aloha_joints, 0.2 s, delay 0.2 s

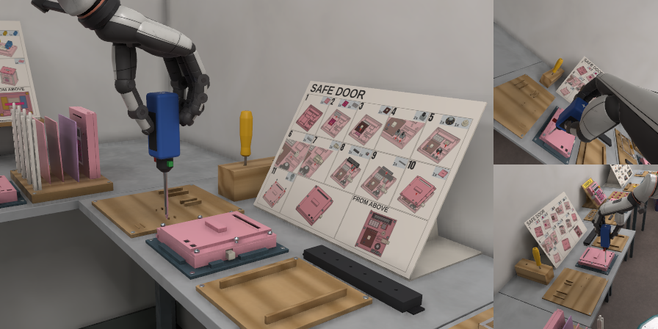R joints 79 -17 133 38 34 -71, 255 -433 222, 12 -13 -98, 63 -76 18, 37, tips 23 38 176, 30 96 177, 6 95 177, -18 91 173, -40 94 155. Torso joints 425. Base. Camera -609 -557 362, 97 -2 -25, -2 -100 1
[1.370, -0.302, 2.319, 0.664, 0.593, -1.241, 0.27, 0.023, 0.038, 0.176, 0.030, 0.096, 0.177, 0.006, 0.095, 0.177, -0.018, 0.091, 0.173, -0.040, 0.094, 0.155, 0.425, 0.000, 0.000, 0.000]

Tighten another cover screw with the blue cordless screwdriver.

[1.364, -0.313, 2.325, 0.639, 0.607, -1.219, 0.16, 0.022, 0.067, 0.167, 0.029, 0.080, 0.173, 0.006, 0.085, 0.174, -0.018, 0.091, 0.173, -0.039, 0.094, 0.155, 0.425, 0.000, 0.000, 0.000]
